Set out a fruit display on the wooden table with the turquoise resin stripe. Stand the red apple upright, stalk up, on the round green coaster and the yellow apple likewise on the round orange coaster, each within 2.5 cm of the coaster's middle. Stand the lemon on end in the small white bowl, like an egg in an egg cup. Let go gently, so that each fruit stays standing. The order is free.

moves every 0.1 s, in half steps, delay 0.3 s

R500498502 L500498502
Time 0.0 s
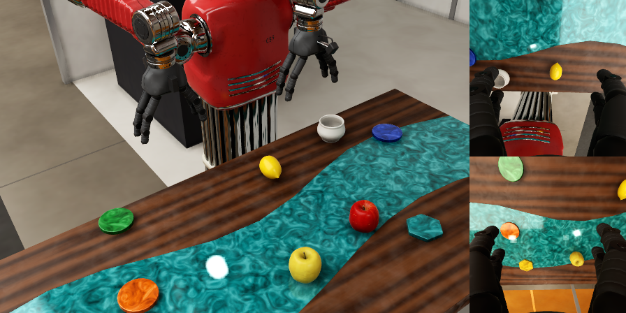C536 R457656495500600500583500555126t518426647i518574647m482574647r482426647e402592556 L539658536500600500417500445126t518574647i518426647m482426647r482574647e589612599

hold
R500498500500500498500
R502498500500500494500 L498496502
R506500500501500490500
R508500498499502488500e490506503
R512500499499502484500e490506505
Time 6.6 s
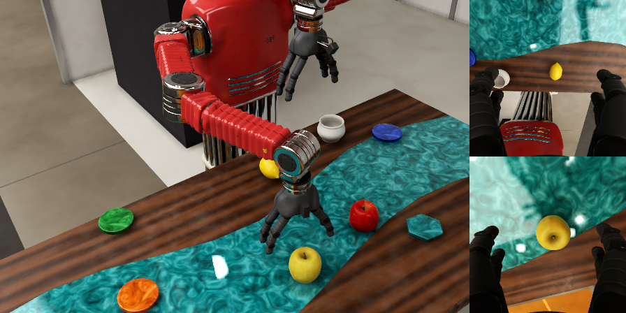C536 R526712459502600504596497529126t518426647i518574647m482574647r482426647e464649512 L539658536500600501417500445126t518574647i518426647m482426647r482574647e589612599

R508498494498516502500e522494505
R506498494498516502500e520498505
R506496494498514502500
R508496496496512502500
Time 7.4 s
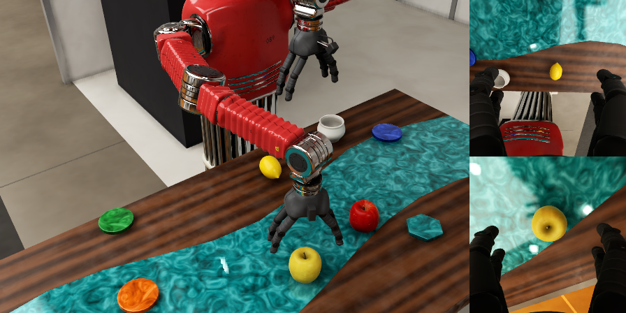C536 R530711455500600501599500510126t518426647i518574647m482574647r482426647e475646515 L539658536500600501417500445126t518574647i518426647m482426647r482574647e589612599

R500498502500502500500
hold
hold
hold
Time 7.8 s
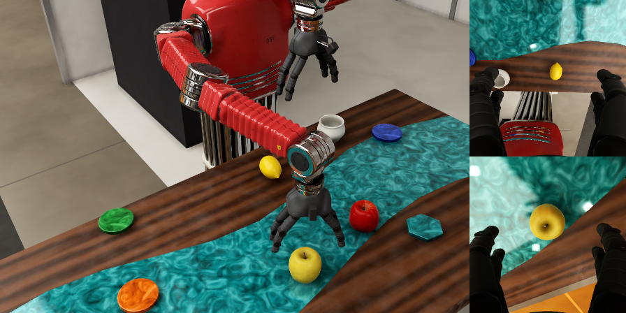C536 R531711455500600500600500507126t518426647i518574647m482574647r482426647e476645515 L539658536500600501417500445126t518574647i518426647m482426647r482574647e589612599

hold
R498496502
R498494502
hold
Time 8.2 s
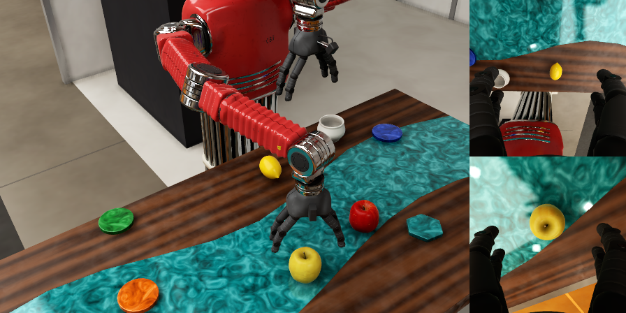C536 R531711455500600500600500506126t518426647i518574647m482574647r482426647e476645515 L539658536500600501417500445126t518574647i518426647m482426647r482574647e589612599

hold
R498496502
hold
R498506502t500503500i500497500m500497500r500503500
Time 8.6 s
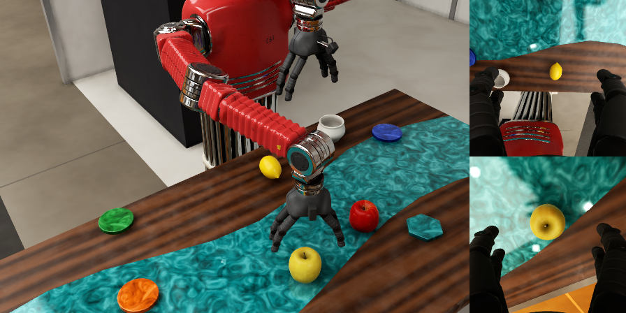C536 R531711455500600500600500506126t518426647i518574647m482574647r482426647e476645515 L539658536500600501417500445126t518574647i518426647m482426647r482574647e589612599

R498528504t500506500i500494500m500494500r500506500
R498554504t500509500i500491500m500491500r500509500
R498576504t500510500i500490500m500490500r500510500
R498578504t500509500i500490500m500490500r500510500
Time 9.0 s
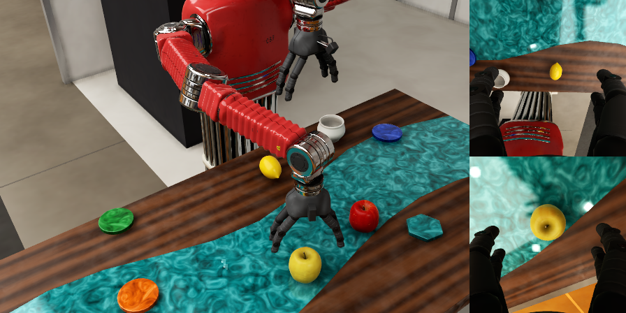C536 R531711455500600500600500506126t518427647i518573647m482573647r482427647e476645515 L539658536500600501417500445126t518574647i518426647m482426647r482574647e589612599

R500564504t500507500i500489500m500489500r500511500
R500542502t500506500i500489500m500489500r500511500
R500518502t500505500i500489500m500489500r500511500
Rt500506500i500496500m500496500r500504500
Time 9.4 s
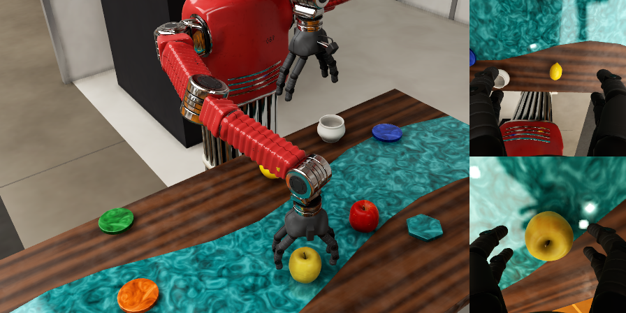C536 R531726455500600500600500506106t518439647i518561647m482561647r482439647e476653515 L539658536500600501417500445126t518574647i518426647m482426647r482574647e589612599

Rt500507500i500496500m500496500r500504500
Rt500508500i500495500m500495500r500505500
R498498500t500509500i500491500m500491500r500509500
Rt500509500i500489500m500489500r500511500
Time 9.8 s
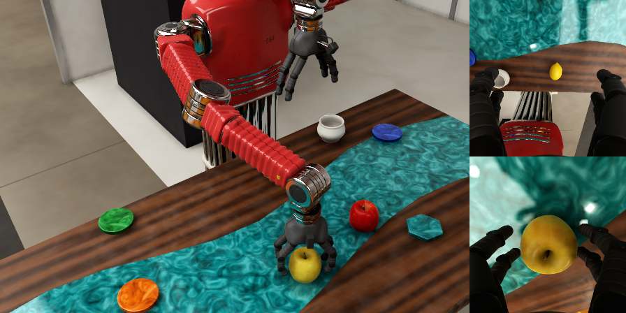C536 R531732455500600500600500506087t518446647i518549647m482549647r482451647e477657515 L539658536500600501417500445126t518574647i518426647m482426647r482574647e589612599

R500496502500498500500t500508500i500489500m500489500r500511500
R500496502t500506500i500488500m500488500r500512500
Rt500506500i500500499m500501500r500500499
Rt500501499r500500499
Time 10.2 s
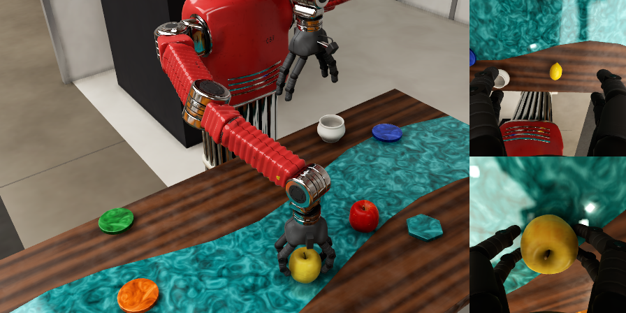C536 R531732455500600500600500506066t518458647i518540647m482541647r482460647e477657515 L539658536500600501417500445126t518574647i518426647m482426647r482574647e589612599

Rt500507499i500489498m500489498r500511498
Rt500514497i500475495m500475494r500524495
Rt500521495i500465490m500465490r500533491
Rt500521495i500467491
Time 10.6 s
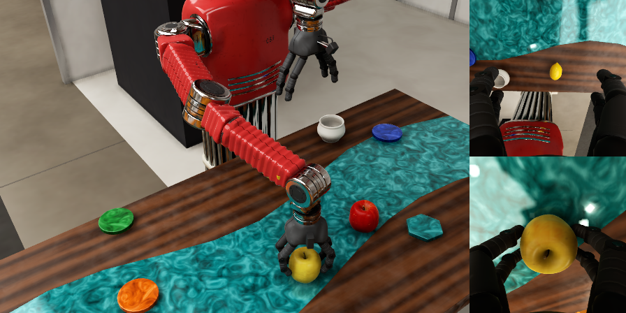C536 R531732455500600500600500507061t518462647i518539647m482540647r482460647e477657515 L539658536500600501417500445126t518574647i518426647m482426647r482574647e589612599

Ri500469491m500469492
Rm500470492
hold
hold
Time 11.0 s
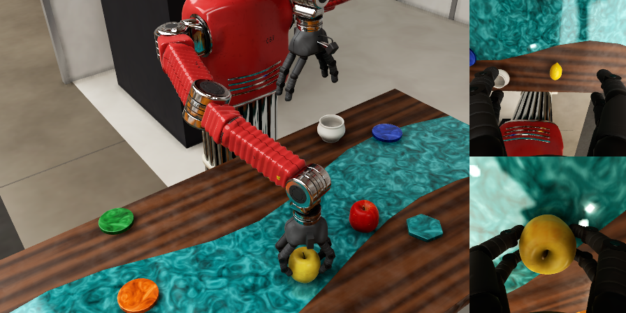C536 R531732455500600500600500507056t519463646i518535646m482536646r482462646e477657515 L539658536500600501417500445126t518574647i518426647m482426647r482574647e589612599

hold
hold
R500494502
hold
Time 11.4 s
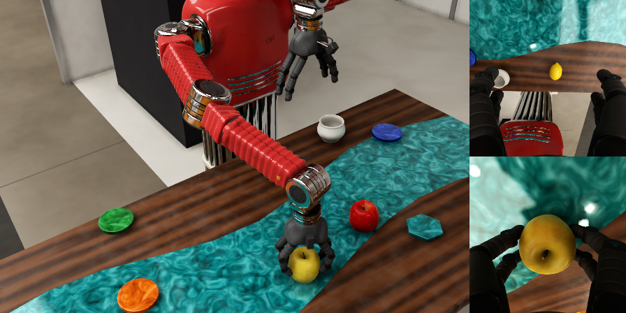C536 R531732455500600500600500507056t519463646i518535646m482536646r482462646e477657515 L539658536500600501417500445126t518574647i518426647m482426647r482574647e589612599

hold
hold
R482476499e478478495
R462456496
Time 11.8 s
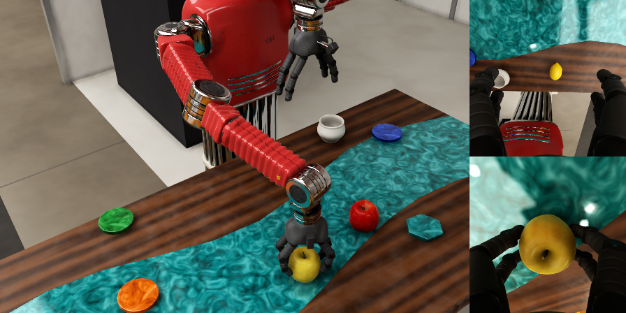C536 R531732455500600500600500507056t519463646i518535646m482536646r482462646e477657515 L539658536500600501417500445126t518574647i518426647m482426647r482574647e589612599

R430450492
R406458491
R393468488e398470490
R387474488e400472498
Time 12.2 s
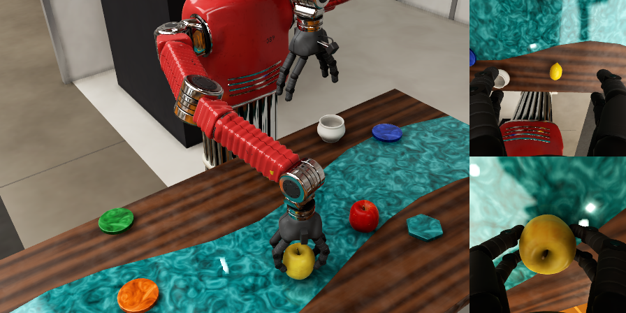C536 R526727454500600500600500507056t519463646i518535646m482536646r482462646e472653514 L539658536500600501417500445126t518574647i518426647m482426647r482574647e589612599

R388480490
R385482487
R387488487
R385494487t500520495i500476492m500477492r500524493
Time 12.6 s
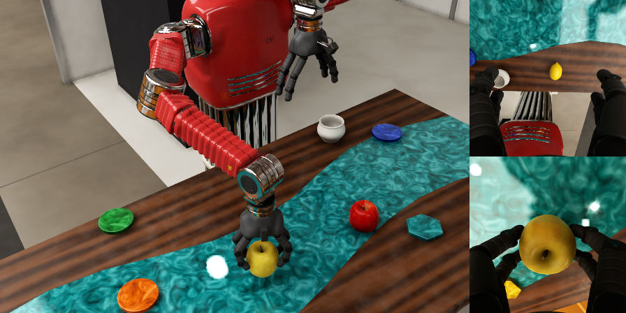C536 R503721451500600500600500507056t519463646i518535646m482536646r482462646e451646511 L539658536500600501417500445126t518574647i518426647m482426647r482574647e589612599

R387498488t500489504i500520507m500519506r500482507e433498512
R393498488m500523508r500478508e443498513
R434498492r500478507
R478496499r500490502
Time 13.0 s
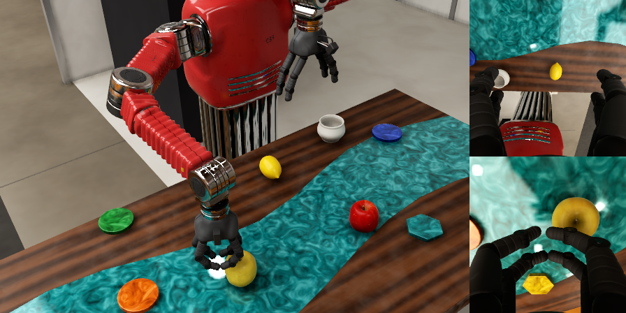C536 R479720448500600500600500507001t519487641i518504638m482506639r482493638e433645513 L539658536500600501417500445126t518574647i518426647m482426647r482574647e589612599

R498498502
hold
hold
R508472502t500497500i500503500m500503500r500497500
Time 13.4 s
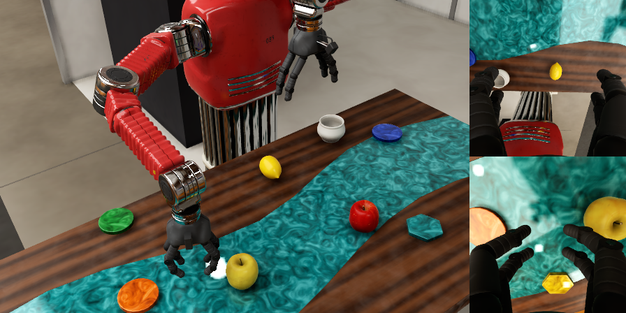C536 R468720446500600500600500507043t519470646i518529646m482529646r482471647e425645515 L539658536500600501417500445126t518574647i518426647m482426647r482574647e589612599

R524446505t500494500i500506500m500507500r500494500
R547432511t500491500i500510500m500510500r500491500
R567438516t500489500i500511500m500511500r500489500
R585460517t500489500i500512500m500512500r500488500e551480491
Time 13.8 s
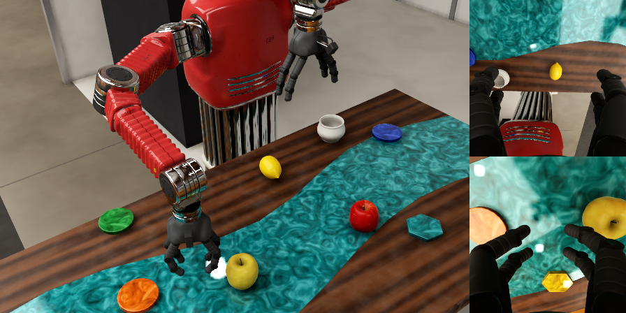C536 R468718446500600500600500507044t519470646i518530646m482530647r482470647e425645515 L539658536500600501417500445126t518574647i518426647m482426647r482574647e589612599

R593486517500502500500t500489500i500512500m500512500r500488500e557486491
R577512516t500489500i500512500m500512500r500488500
R553524513t500490500i500511500m500511500r500489500
R526518507500500498500
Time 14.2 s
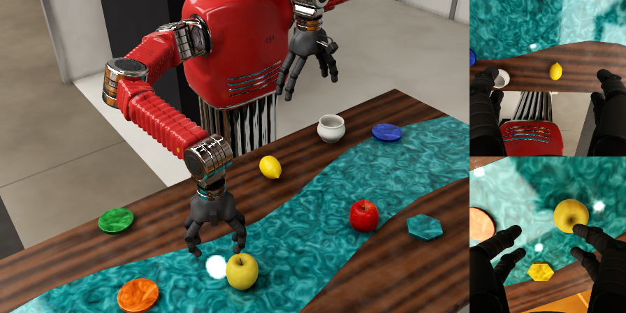C536 R484707449500600500600500507071t519456646i518543646m482543647r482457647e431640514 L539658536500600501417500445126t518574647i518426647m482426647r482574647e589612599

R510506503
hold
hold
hold
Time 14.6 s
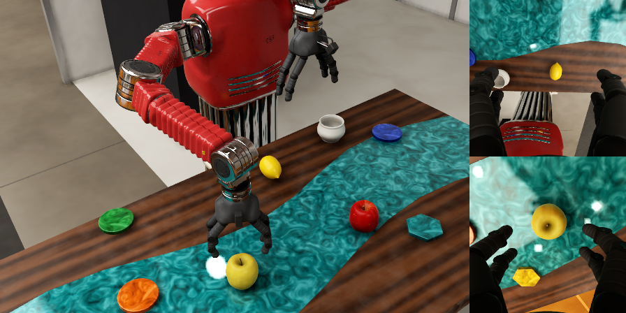C536 R494711452500600500600500506094t519445647i518555647m482555647r482445647e439641512 L539658536500600501417500445126t518574647i518426647m482426647r482574647e589612599

hold
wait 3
R498522502t500506500i500496500m500497500r500503500
R498548504t500508500i500495500m500495500r500504500
R498572506t500506500i500495500r500505500
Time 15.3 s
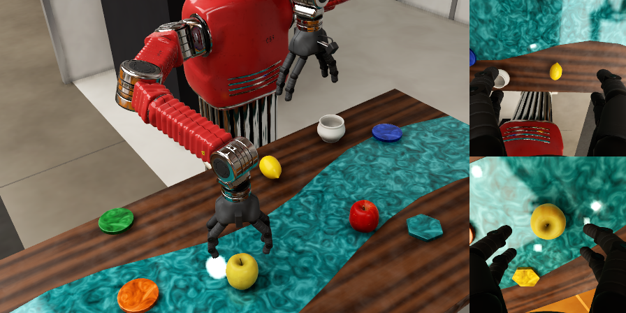C536 R494711451500600500600500506095t519445647i518556647m482556647r482444647e439641512 L539658536500600501417500445126t518574647i518426647m482426647r482574647e589612599

R500580504t500502500i500495500m500495500r500505500e506534496
R500568502i500495500m500495500r500505500e510528497
R500548500r500504500e510524497
R500524502t500501500i500498500e504514498
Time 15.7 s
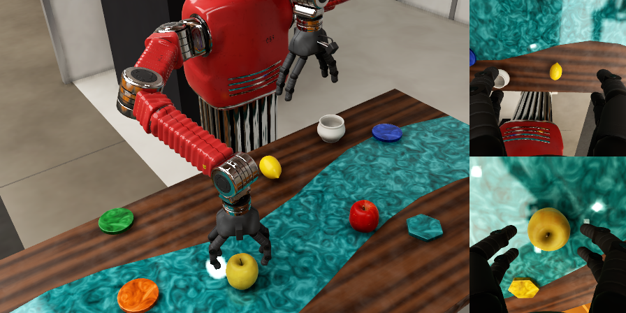C536 R494723452500600500600500506083t519451647i518551646m482552647r482448647e439645512 L539658536500600501417500445126t518574647i518426647m482426647r482574647e589612599

R500506502i500495500m500495500r500505500
Rt500508500i500486499m500486499r500514499
Rt500501500i500499500m500498500r500502500
Rt500503500i500499500m500499500r500502500
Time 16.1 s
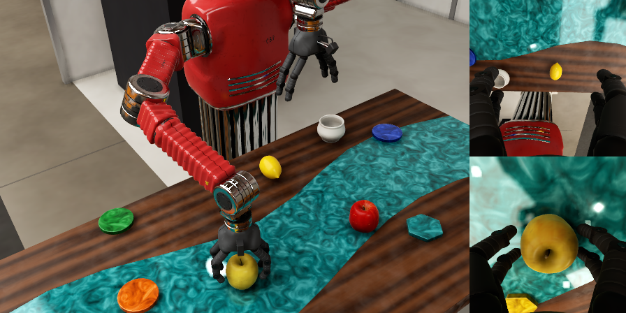C536 R494732452500600500600500506079t519452647i518547646m482547647r482452647e441650511 L539658536500600501417500445126t518574647i518426647m482426647r482574647e589612599

Rt500504500i500501500m500501500r500500501
Rt500509500i500499500r500501500
Rt500511500i500500501m500499500r500500499
Ri500499500m500499500r500501499
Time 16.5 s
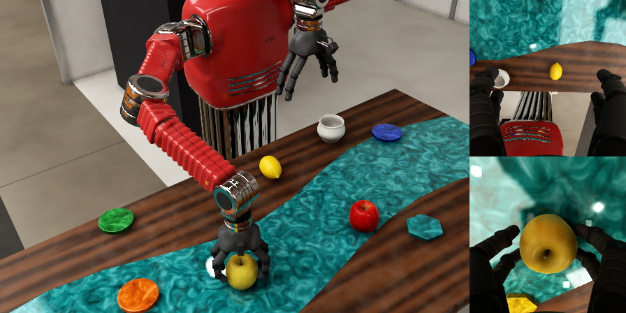C536 R494732452500600500600500506071t519455647i518542646m482542647r482458647e441650511 L539658536500600501417500445126t518574647i518426647m482426647r482574647e589612599

Rt500504499i500489499m500490499r500510499
Rt500510498i500477496m500477496r500522497
Rt500519495i500467492m500466492r500531493
Rt500520495i500470493m500469493
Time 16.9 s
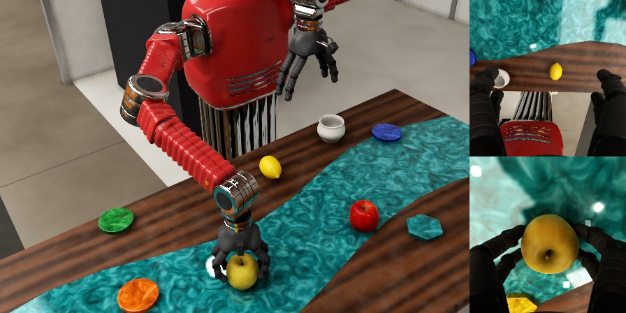C536 R494732452500600500600500506061t519464647i518542647m482542646r482459646e441650511 L539658536500600501417500445126t518574647i518426647m482426647r482574647e589612599

Ri500472493m500471493
Rr500530492
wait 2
R486474499
R468454496
R438444492
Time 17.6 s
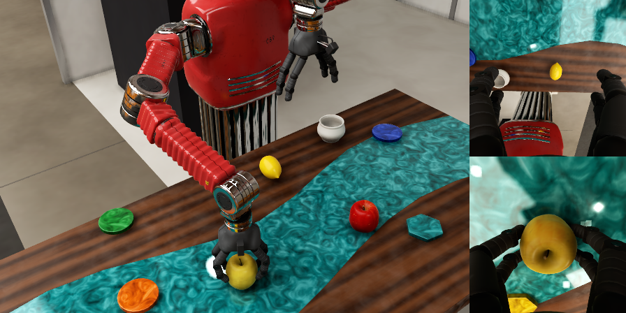C536 R494732452500600500600500506056t519464646i518537646m482537646r482463646e441650511 L539658536500600501417500445126t518574647i518426647m482426647r482574647e589612599

R414450489
R399462484e439486515
R393474484e443490515
R389484486e443498517
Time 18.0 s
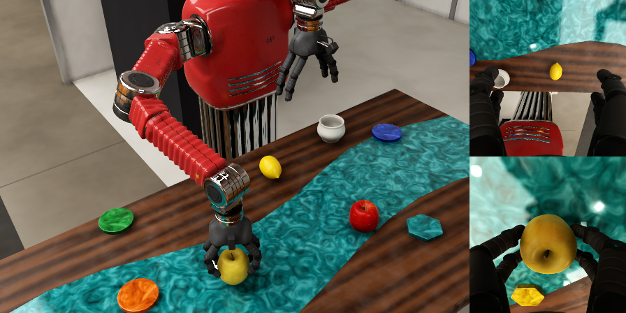C536 R489727451500600500600500506056t519464646i518537646m482537646r482463646e435647512 L539658536500600501417500445126t518574647i518426647m482426647r482574647e589612599

R395490486e451502517
R409496487
R426498490
R460500496
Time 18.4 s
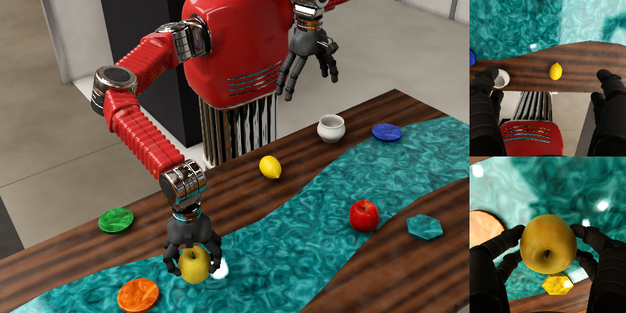C536 R465720447501600500600499506056t519464646i518537646m482537646r482463646e422645515 L539658536500600501417500445126t518574647i518426647m482426647r482574647e589612599

R486496499
hold
hold
R480494499
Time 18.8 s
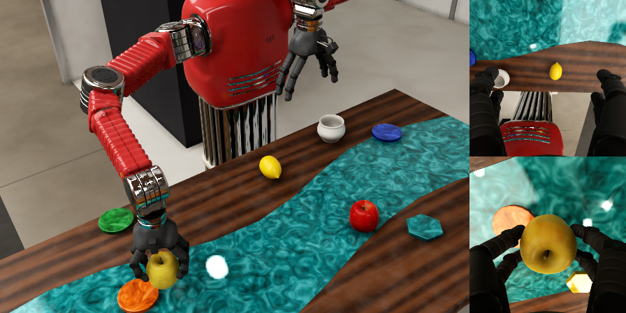C536 R450720444501600500600499506056t519464646i518537646m482537646r482463646e416647518 L539658536500600501417500445126t518574647i518426647m482426647r482574647e589612599

R462494496
R450496495
R450500495
R452510493
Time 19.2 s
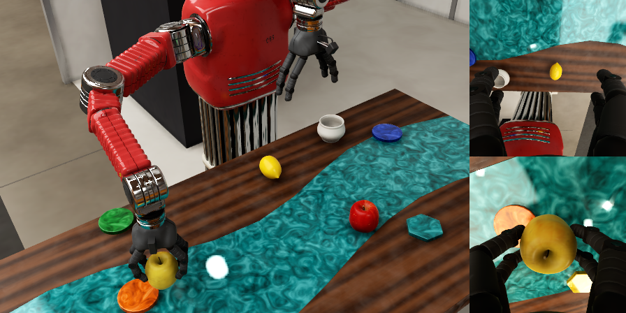C536 R449720444500600500600500506056t519464646i518537646m482537646r482463646e415647518 L539658536500600501417500445126t518574647i518426647m482426647r482574647e589612599

R456520493
R468528496
R480532499
R490524501
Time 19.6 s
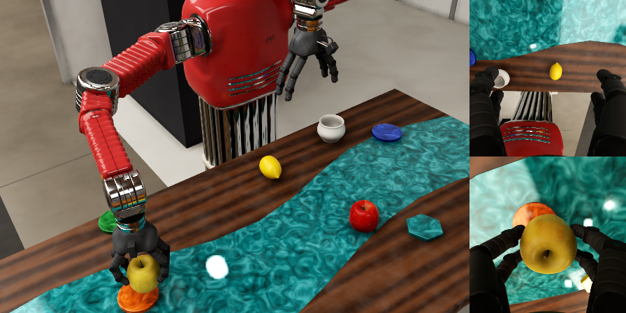C536 R440721443500600500600500506056t519464646i518537646m482537646r482463646e412648519 L539658536500600501417500445126t518574647i518426647m482426647r482574647e589612599

R496516502t499515497i500479496m500478496r500523495
Rt500505499i500493499m500492499r500508499
Rt500499500i500501500m500501500r500499500
hold
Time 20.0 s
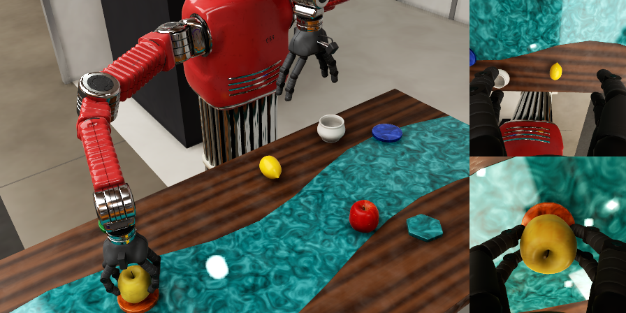C536 R433728441500600500600500506056t519464646i518537646m482537646r482463646e412652519 L539658536500600501417500445126t518574647i518426647m482426647r482574647e589612599

Rt500499500
Ri500501500m500500499r500499500
Rt500498500i500502500m500502500r500498500
Rt500493500i500506500m500506500r500494500
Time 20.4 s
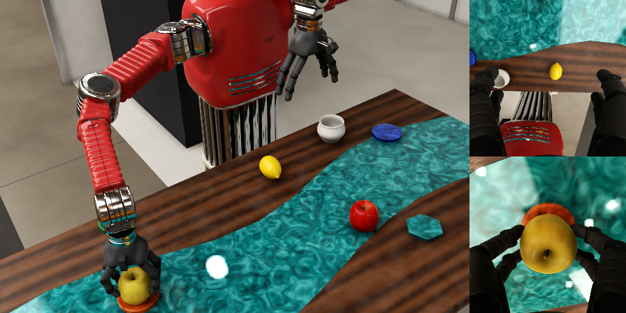C536 R433729441500600500600500506060t519462646i518539646m482539646r482461646e412652519 L539658536500600501417500445126t518574647i518426647m482426647r482574647e589612599

Rt499490500i500509500m500509500r500491500
Rt499493500i500506500m500506500r500494500
Rt500497500
Rm500500501
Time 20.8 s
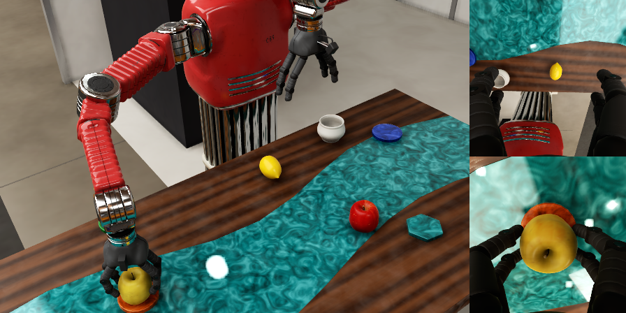C536 R433729441500600500600500506065t519460646i518541646m482541646r482459646e412652519 L539658536500600501417500445126t518574647i518426647m482426647r482574647e589612599

Rt500501500
Rm500499500
hold
hold
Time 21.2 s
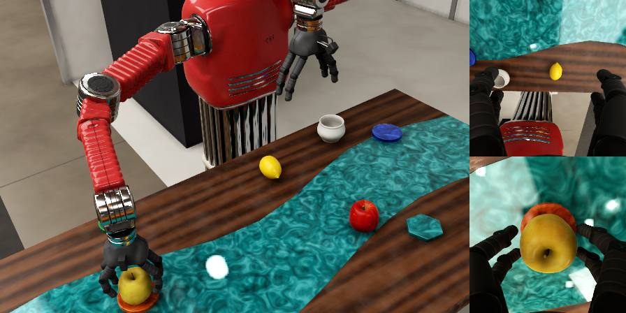C536 R433729441500600500600500506078t519453646i518547646m482547646r482453646e412652519 L539658536500600501417500445126t518574647i518426647m482426647r482574647e589612599

R504468504t500496500i500503500m500504500r500497500e496482502 L511498525
R514438507t500493500i500507500m500508500r500493500e494466504 L525498552
R539420516t500491500i500509500m500509500r500491500e492462508 L538494576
R567424526 L543494587
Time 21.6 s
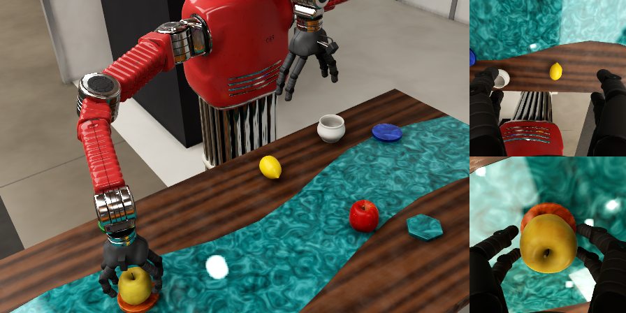C536 R433729441500600500600500506077t518454646i518547646m482546646r482453646e412652519 L539658536500600501417500445126t518574647i518426647m482426647r482574647e589612599

R584440533 L545498591
R598454538 L547500591
R606466540m500501500 L540498578
R602476540e529480490 L527496558
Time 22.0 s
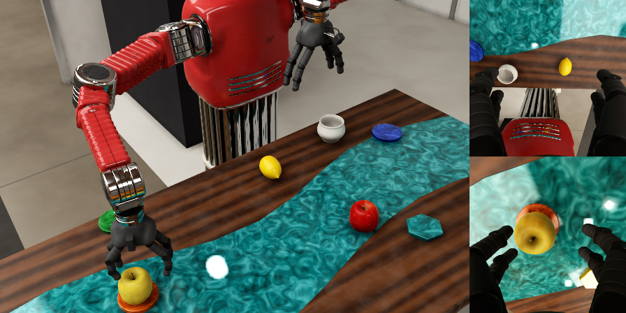C536 R441715444500600500600500506093t518445647i518555647m482554647r482445646e411645520 L545657549500600500417500445126t518574647i518426647m482426647r482574647e601611608

R604484540 L514496533
R606486540
R606488540
R602490540e551484485
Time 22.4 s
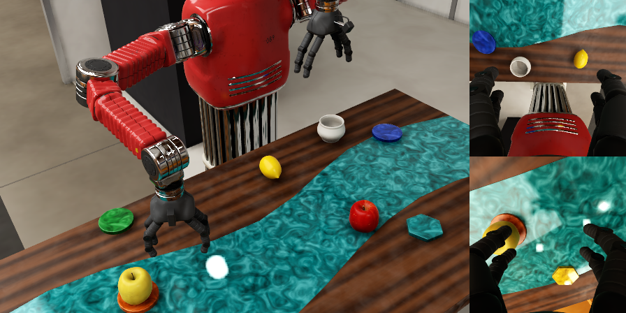C536 R462708453500600500600500506095t518444646i518556647m482555647r482444646e414641519 L553658566500600500417500445126t518574647i518426647m482426647r482574647e613611621

R606490540
R608492540
R608496540 L500498502
R604496540500500500500e575488488
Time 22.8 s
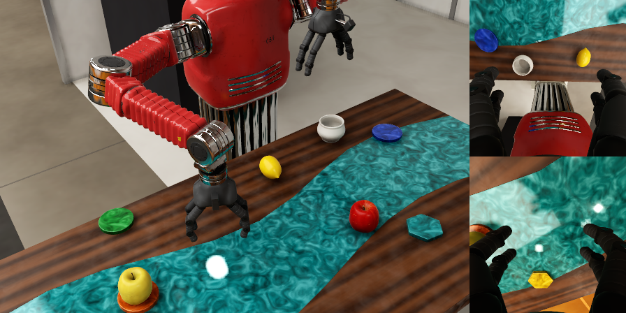C536 R485706461500600500600500506096t518444646i518556647m482556647r482444646e424638516 L554658567500600500417500445126t518574647i518426647m482426647r482574647e614611622

R604496542e577486492
R604496540e576496494
R606500540e582502497
R604502540e586500501
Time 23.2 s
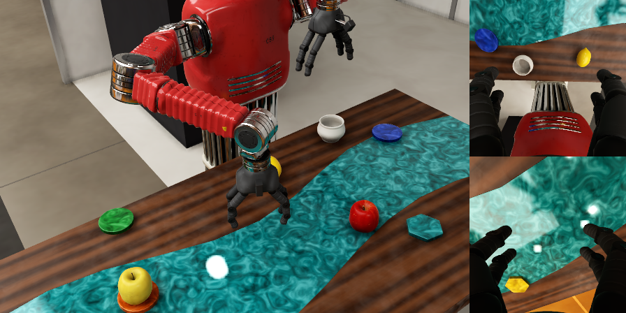C536 R508706470500600500600500506096t518444646i518556647m482556647r482444646e439636513 L554658567500600501417500445126t518574647i518426647m482426647r482574647e614611622

R608502542e590504505
R608500540e592506511
R606504540e597512518
R606506540e597514522
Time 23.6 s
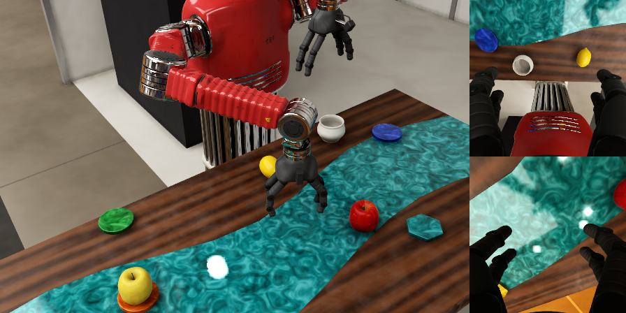C536 R530706479499600500600501506096t518444646i518556647m482556647r482444646e456635513 L554658567500600501417500445126t518574647i518426647m482426647r482574647e614611622

R604508540e599518528
R600510540e598522534
R586512535e584522535
R569514528e568522532
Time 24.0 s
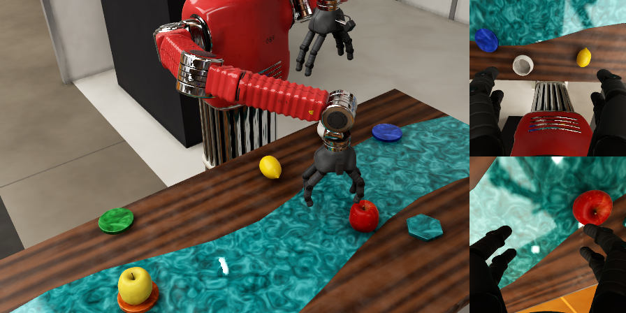C536 R550707486499600500600501506096t518444646i518556647m482556647r482444646e477637517 L554658567500600501417500445126t518574647i518426647m482426647r482574647e614612622

R537506514
hold
hold
hold
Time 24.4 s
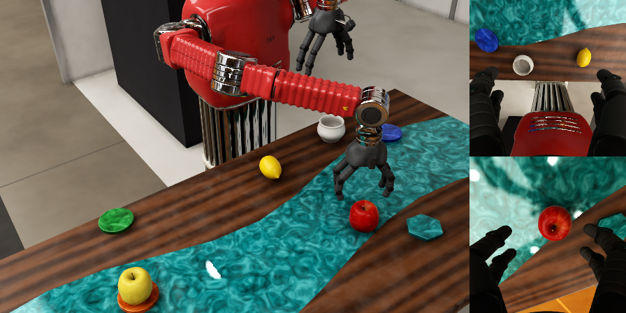C536 R569710494499600500600501506096t518444646i518556647m482556647r482444646e495642525 L554658567500600501417500445126t518574647i518426647m482426647r482574647e614611622

hold
hold
L498496504
hold
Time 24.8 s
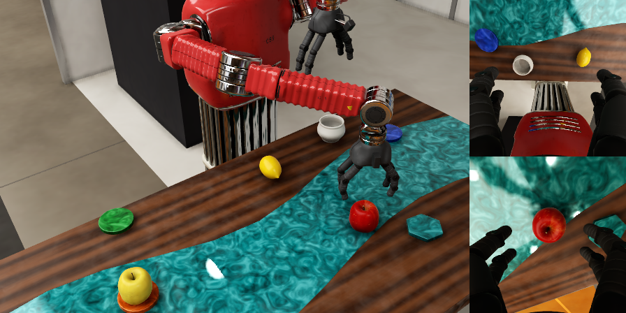C536 R572711496500600500600500506096t518444646i518556647m482556647r482444646e497642525 L554658567500600501417500445126t518574647i518426647m482426647r482574647e614611622

hold
L498496502
hold
hold
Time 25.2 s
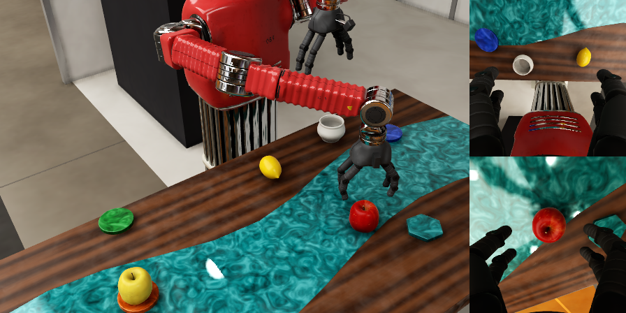C536 R572711496500600500600500506096t518444646i518556647m482556647r482444646e496642525 L554657567500600501417500445126t518574647i518426647m482426647r482574647e614611622

R500522498t500504500i500496500m500496500r500505500
R502550496t500505500i500495500m500495500r500506500
R502574498t500505500i500495500m500495500r500506500
R500580498i500495500m500495500r500506500
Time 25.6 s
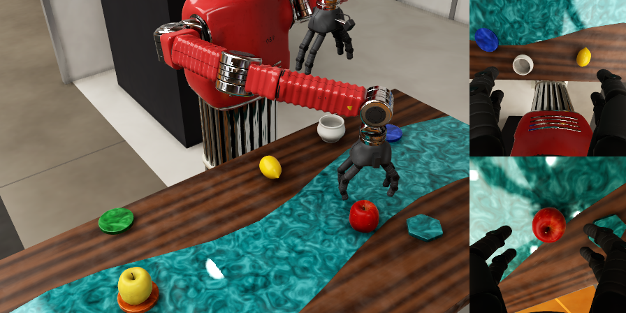C536 R572711495500600500600500506096t518444646i518556647m482556647r482444646e496642525 L554657567500600501417500445126t518574647i518426647m482426647r482574647e614611622

R500568500i500495500m500495500
R498550500t500501500e510528505
R500524500t500503500m500498500e506510504
Rt500501500i500496500m500496500r500504500
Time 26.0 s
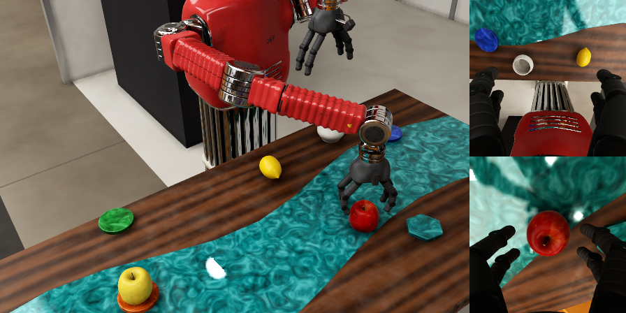C536 R573723495500600500600500506086t518449646i518551646m482551646r482450646e498651526 L554657567500600501417500445126t518574647i518426647m482426647r482574647e614611622

Rt500507500i500487500m500488500r500512500
Rt500502500i500498500m500499500r500501500
Rt500504500i500498500m500498500r500502500
Rt500505500i500498500m500498500r500502500
